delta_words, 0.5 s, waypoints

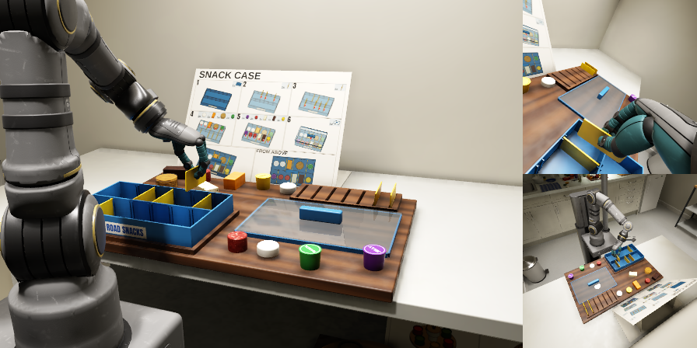R -128 278 884, 15 96 23, 93 -6 -36, 0, tips 13 34 104, 18 44 105, 4 44 105. Base. Camera 406, -1 31 95, 100 2 0

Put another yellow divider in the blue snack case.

R left 106 down 15 near 29 tipnear 2t502513494i499490496m501496497
